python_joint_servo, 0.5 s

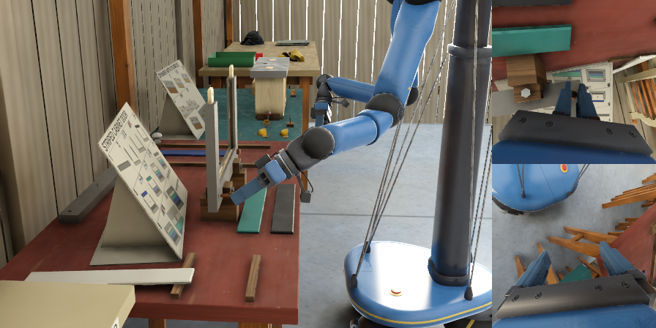R joints 28 -13 111 34 -108 -8, 341 -221 0, 8 56 -83, 19 81 56, 94. L joints 55 27 66 45 -55 -79, 554 681 88, 82 18 -55, 0 95 31, 15. Torso joints 594. Base. Camera 403 1893 555, 10 -95 -30, -99 -10 -1
right.servo_j([0.489, -0.223, 1.939, 0.590, -1.887, -0.132])
right.gripper.move(0.094)
left.servo_j([0.969, 0.468, 1.158, 0.778, -0.953, -1.371])
left.gripper.move(0.015)
torso.move(0.594)
base.move(0.000, 0.000, 0.000)

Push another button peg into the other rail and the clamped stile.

left.servo_j([0.957, 0.483, 1.129, 0.777, -0.936, -1.371])
left.gripper.move(0.000)
